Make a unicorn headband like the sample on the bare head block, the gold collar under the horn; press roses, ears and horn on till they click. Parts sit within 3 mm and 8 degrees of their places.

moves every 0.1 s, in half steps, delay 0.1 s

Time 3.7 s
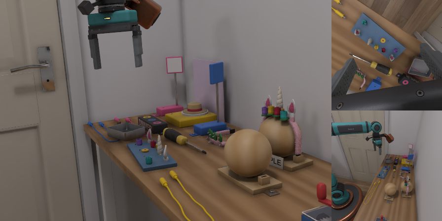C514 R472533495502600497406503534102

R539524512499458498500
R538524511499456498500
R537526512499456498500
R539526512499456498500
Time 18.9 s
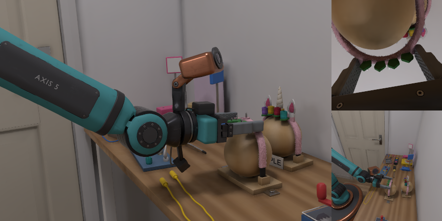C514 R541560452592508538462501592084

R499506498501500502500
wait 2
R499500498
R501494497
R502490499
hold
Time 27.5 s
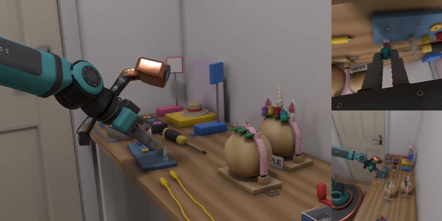C514 R490576478560571536448500586014

R561460458501478497500
R563464454501478497500
R566464454502478499500
R570466449500478500500
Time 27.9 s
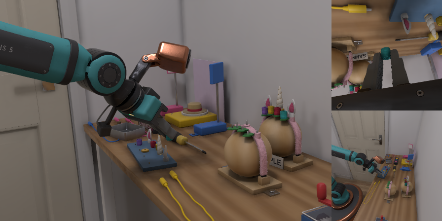C514 R502569470554571545437500577014

R577462447499476498500
R583460440499474498500
R586456438499472498500
R588456437500472500500
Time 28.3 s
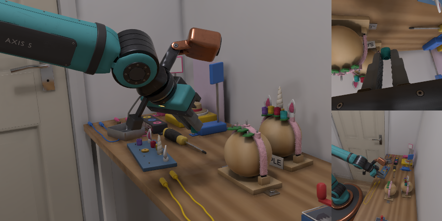C514 R516563461547571552426500567014

R586456438500472500500
R583458438500474500500
R578462441499474498500
R563476451499478498500
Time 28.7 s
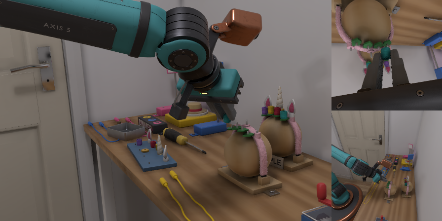C514 R532555449537571560415500553014

R541500471
R517516486502494499500
hold
R499506498500500500500
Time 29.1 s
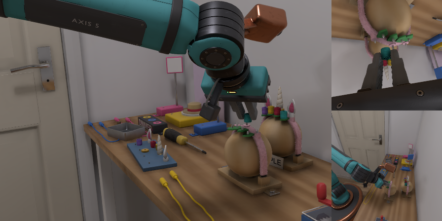C514 R540555444532571563411500546014

hold
hold
hold
R497502502
R497506502
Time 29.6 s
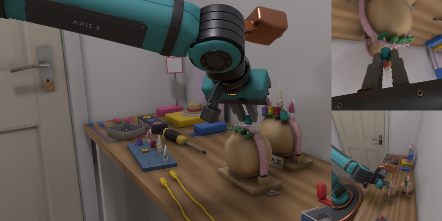C514 R540556444532571563411500546014

R496510501
R497510499
R497510499
R498510501
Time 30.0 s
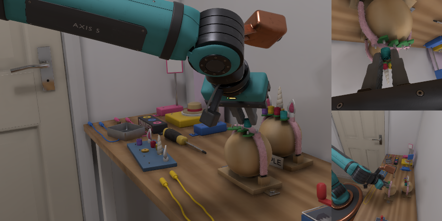C514 R539558444532571563411500546014

R498510501
R497508499
R497506499
R497504499
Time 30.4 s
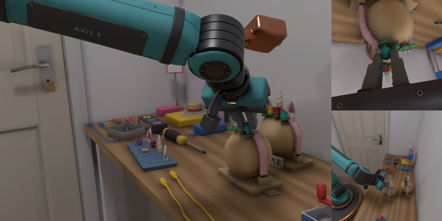C514 R539560444532571563411500546014

hold
hold
hold
R498500501
R498502501
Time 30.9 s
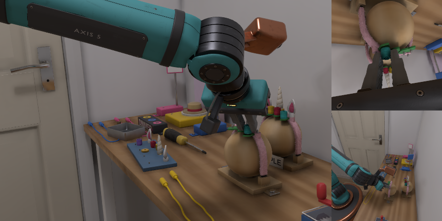C514 R539560444532571562411500546014

R497504499
R497504499
R498504501
R498504501
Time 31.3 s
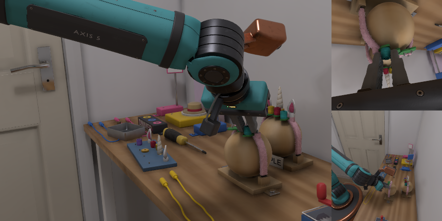C514 R539561444533571563411500546014

hold
R498502501
R498498501
R498494501
R498490501
R498488501
hold
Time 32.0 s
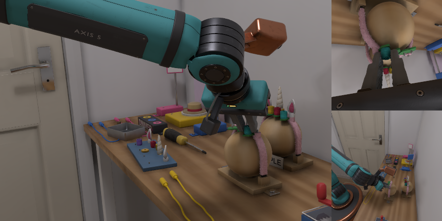C514 R539561444532571562411500546014

hold
hold
R497500499499500503500
R497502499499500506500
R497506499
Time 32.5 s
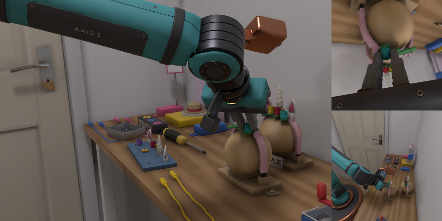C514 R539560444532571562411500546014

R497506499
R497504499499500503500
hold
hold
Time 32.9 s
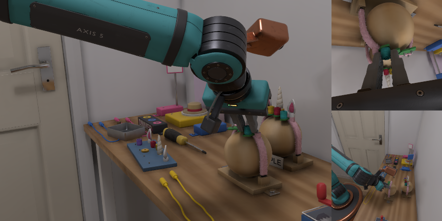C514 R539561444531572562411499546014

R498498501500500500510
R498498501500500500505
hold
R497498499
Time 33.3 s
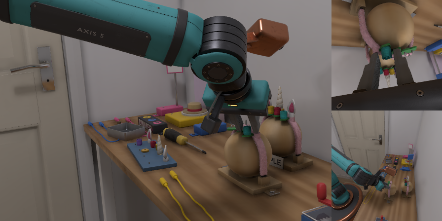C514 R539561444531572562411499546019

hold
hold
R492480496
R483466497500498500500
R465470523500496500500
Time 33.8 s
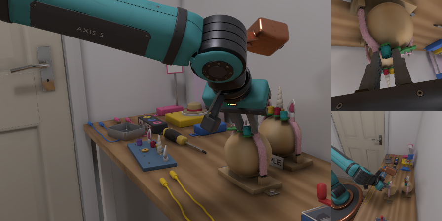C514 R539560444530573562411498546019

R449490557500494500500
R436506588500492500500
R428514598502492499500
R424514603502490499500
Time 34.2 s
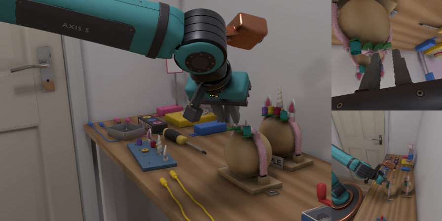C514 R530558454528573563409498542019

R422514604502490499500
R425514604502490499500
R425516604502490499500
R426516602502490499500
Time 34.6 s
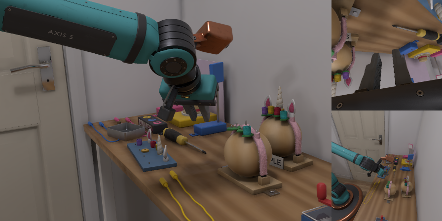C514 R516561473525572564407499537019

R426516602502490499500
R424516603502490499500
R425514604503490501500
R425518604503490501500
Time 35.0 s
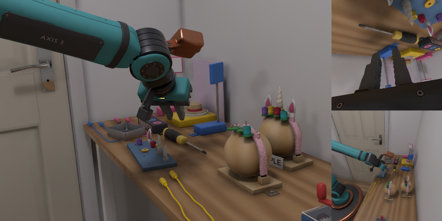C514 R503565492522572566405500531019

R427524601503490501500
R437538587502490499500
R449550567502492499500
R469554540502494499500
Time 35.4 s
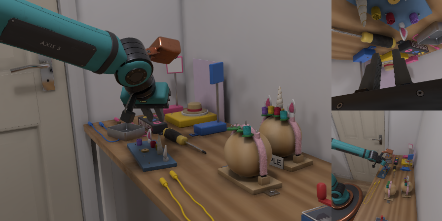C514 R491570509518572568403500526019

R485550517
R497532502
hold
hold
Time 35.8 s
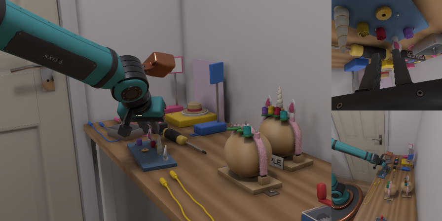C514 R488579513517571568403500524019

hold
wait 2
R502506499500498500505
R502514499
R502522499
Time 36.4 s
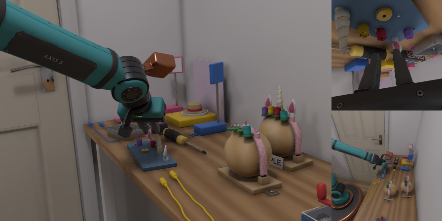C514 R488579513517571568403500524024

R501522497
R499522498
R499518498
R499514498
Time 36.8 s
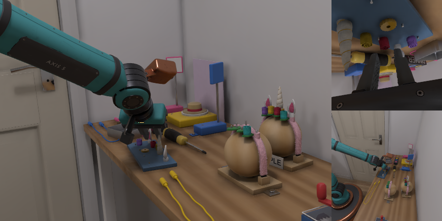C514 R489583513516571569403500523024

R499508498
R499504498
hold
hold
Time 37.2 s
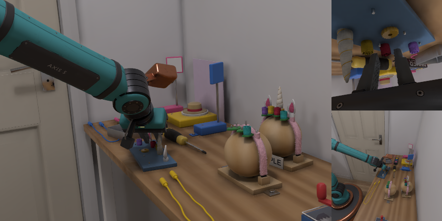C514 R489586513516571569403500523024

hold
R499498498500500500476
hold
hold
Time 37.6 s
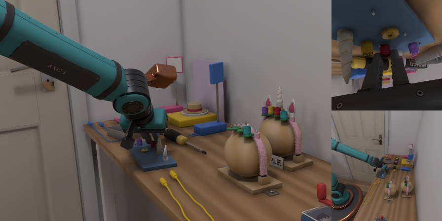C514 R489586513516571568403500523014

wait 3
R497476499
R499454496
R515434478
R532430457
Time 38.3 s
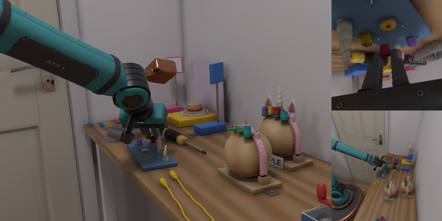C514 R489581512516571568403500523014

R550436434
R559444418
R566454408500498500500
R568460407
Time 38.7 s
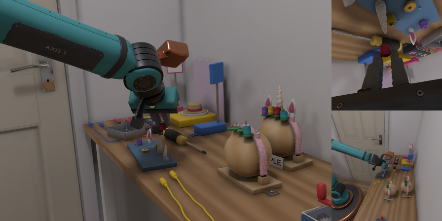C514 R498570500516571569403500523014

R570462406
R570462406
R570462406
R568462407
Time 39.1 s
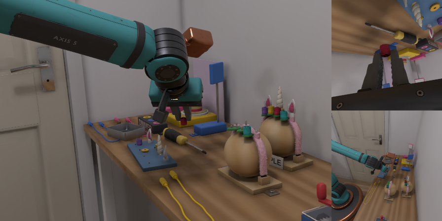C514 R511563484515571569402499522014

R568462407499498498500
R570462406
R570462406
R569462409
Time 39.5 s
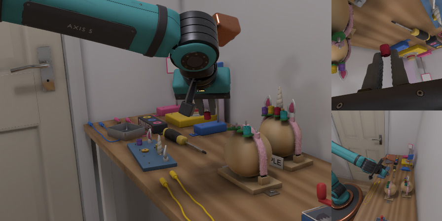C514 R523556467515571569402500521014

R566466411498500501500
R560470420
R542492444
R523512470
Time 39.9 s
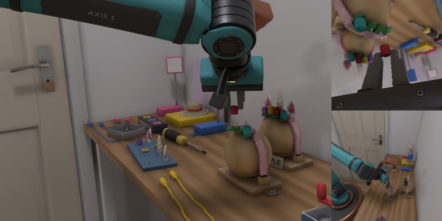C514 R535551451514571569402499521014

R506520491
hold
R497502499
hold
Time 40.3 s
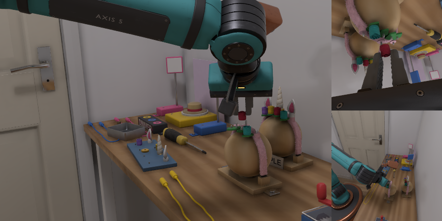C514 R537553449514571569402499521014

R497498499500498500500
hold
hold
R497502502
R497506502500502500500
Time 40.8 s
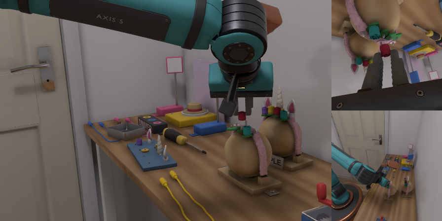C514 R537554449514571569402499520014

R497510502
R497510502
R497510502
R498510501
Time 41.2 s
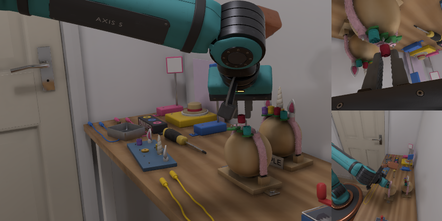C514 R537555449514571569402499521014

R497508499
R497506499
R497506499
hold
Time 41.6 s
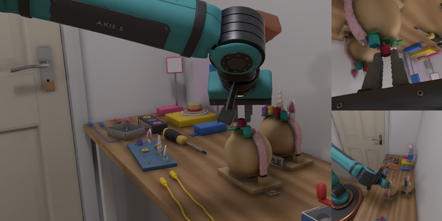C514 R537557449514571569402499521014

hold
R497500499
hold
hold
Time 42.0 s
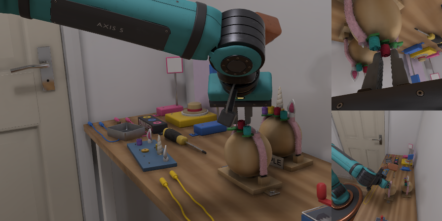C514 R537558449514571569402499521014

hold
R501498502
R501500502
R501502502
R498504501
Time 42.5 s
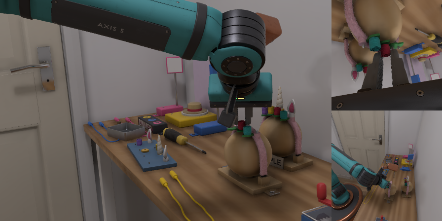C514 R537558449514571569402499521014

R498504501
R498504501
R498502501
R498500501
R498496501
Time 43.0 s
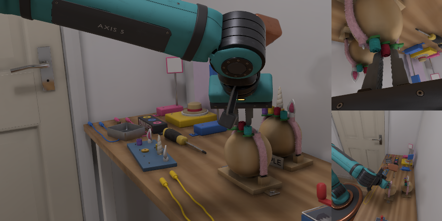C514 R537559449514571569402499521014

R498494501
R498490501
R497488499
hold
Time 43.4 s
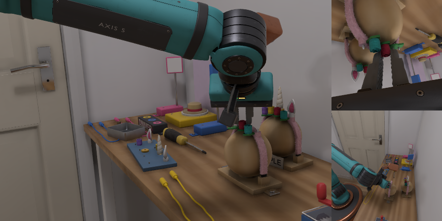C514 R538558450514571569402499521014

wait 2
R497500499498500501500
R497502499498500504500
R497506499
R498506501
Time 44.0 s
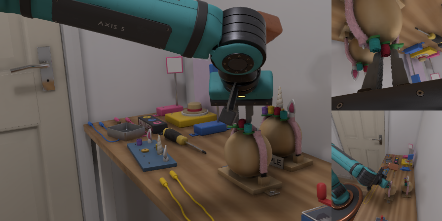C514 R537558449514572568402499521014

hold
hold
hold
R497498499501500502510
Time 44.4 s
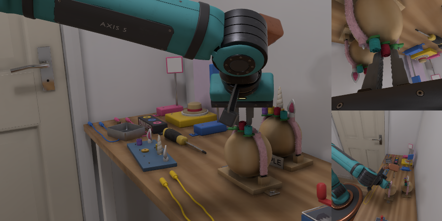C514 R538559450513572568402498521014

R497498499501500502505
hold
hold
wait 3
R494480494
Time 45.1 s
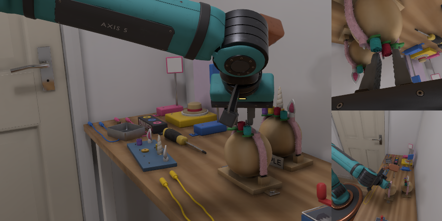C514 R538559449513572568402497521019

R487466494500504500500
R467470519499514498500
R449490553499526498500
R432510583499534498500
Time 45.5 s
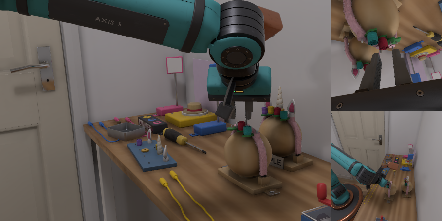C514 R536555449515572568403497524019

R426516592499538498500
R426518595501540497500
R425516593501540497500
R427516589502538499500
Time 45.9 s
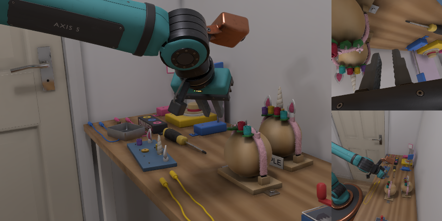C514 R523558465530573562411498545019

R429514585502536499500
R436514578500534500500
R442512572499532498500
R445512565499528498500
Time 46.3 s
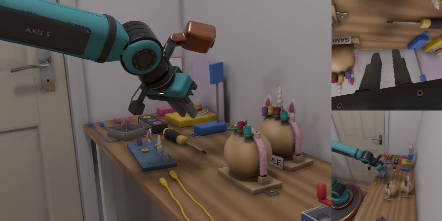C514 R511561481544572553424499565019

R446510564502528499500
R447510561502526499500
R449510560502528499500
R446512564500528500500
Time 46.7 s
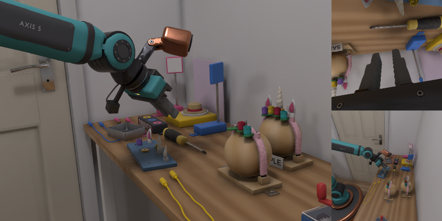C514 R501563493553572544437500577019

R443514569502530499500
R439516574502534499500
R432518578502538499500
R432526578500540500500
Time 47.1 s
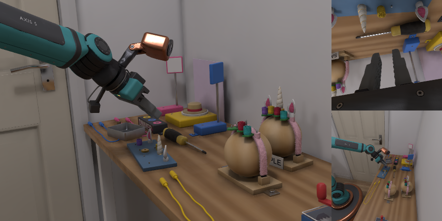C514 R491566505561572534452500588019

R441542567500540500500
R457554548500534500500
R478556524500524500500
R490544507500512500500
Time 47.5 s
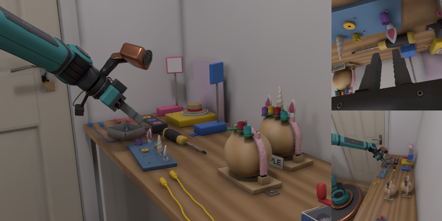C514 R480573518568571517475500597019

R498524497
R499508496
hold
hold
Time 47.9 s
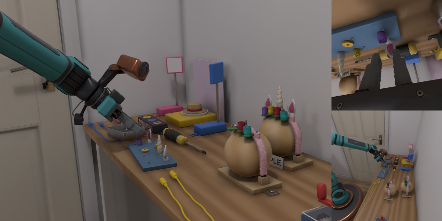C514 R479579519569571514480500598019

R499498498
R499500498500500500505
R499508496502500499500
R501516494
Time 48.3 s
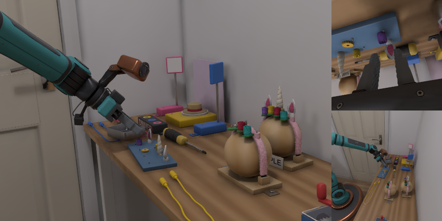C514 R479580519569571514480500598024

R501522494
R501524497
R501522497
R499518498
